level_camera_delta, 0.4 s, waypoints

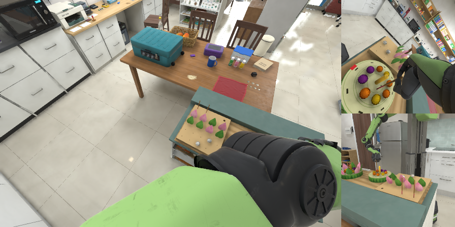R 507 738 226, 1 97 24, -84 -12 52, 0, tips 18 37 106, 19 54 108, 6 44 68, -10 41 61. Base. Head -28 58. Camera 897, 0 85 53, 100 0 0

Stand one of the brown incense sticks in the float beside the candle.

R501509500501506500501t500503499i501497499m500500500r500500500 B500500500
